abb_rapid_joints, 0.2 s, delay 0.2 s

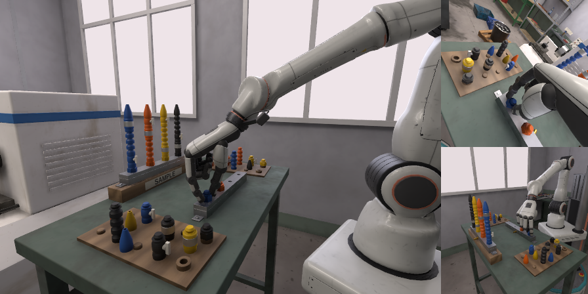R joints -29 -14 132 20 36 -55, 414 279 874, 0 0 -100, 61 80 0, 0, tips 4 52 176, 37 81 179, 10 62 99, -14 58 89, -31 58 79. Torso joints 352. Base. Camera -11 609 1108, 73 -65 -20, -66 -75 1
MoveAbsJ [-28.5,-14.2,132.4,20.3,35.6,-54.6], vmax, fine, tool0;
g_MoveTo 0.0;
Set_thumb [3.8,51.7,176.3];
Set_index [36.9,81.1,178.6];
Set_middle [9.6,62.3,99.3];
Set_ring [-14.0,58.3,88.6];
Set_little [-31.0,58.3,79.2];
Set_torso [351.6];
Set_base [0.0,0.0,0.0];

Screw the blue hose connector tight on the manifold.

MoveAbsJ [-28.5,-14.2,132.4,20.1,35.5,-54.2], vmax, fine, tool0;
Set_thumb [21.3,59.5,172.8];
Set_index [27.3,71.7,173.3];
Set_middle [9.6,62.2,98.4];
Set_ring [-14.0,58.4,88.9];
Set_little [-30.6,58.3,79.2];
